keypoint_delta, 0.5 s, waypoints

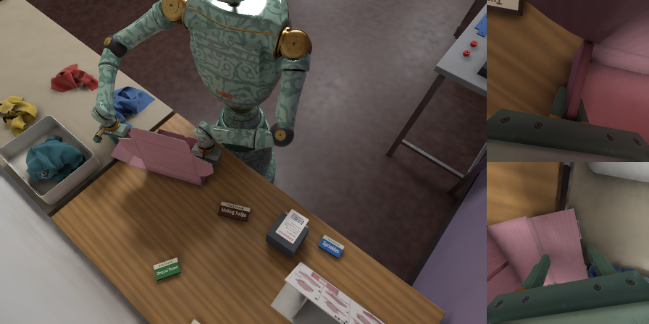R -532 1305 859, 8 100 -2, -95 8 31, 70. L -158 1315 726, -5 97 -24, -95 3 31, 10. Base. Camera 1334, 0 86 50, 100 0 0

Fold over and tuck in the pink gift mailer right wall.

R518487496495500489495499489 L498508502510500491502498494 B500500500
